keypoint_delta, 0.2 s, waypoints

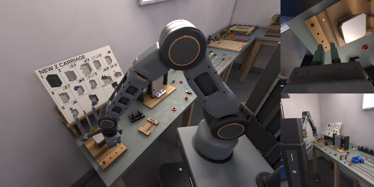R -178 540 348, -17 98 5, -51 -14 85, 20. Base. Camera 637, -5 61 79, 100 8 0

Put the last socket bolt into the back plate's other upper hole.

R460518464529500492527508491 B500500500
